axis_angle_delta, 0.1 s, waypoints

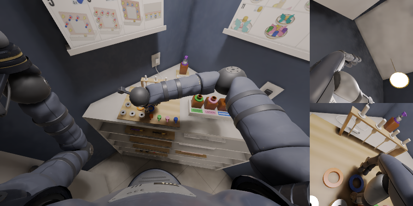R 482 6 912, 0 0 -100, 89 -46 0, 50, tips 15 15 125, 23 79 126, 6 79 125, -10 41 66, -22 39 60. L 344 219 1435, 32 -63 70, 21 -68 -71, 96, tips 15 12 123, 21 -106 124, 4 -106 125, -13 -107 122, -28 -104 102. Camera 125 -4 1392, 62 -3 -78, -4 -100 0

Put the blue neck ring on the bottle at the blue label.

right position: 0.0 0.0 -1.2; gripper: 2.7; thumb: 0.0 0.5 0.0; index: 0.0 -0.7 0.0; middle: 0.0 -0.6 0.0; ring: 0.0 0.0 0.0; little: 0.0 0.0 0.0
left position: 0.0 0.1 0.0
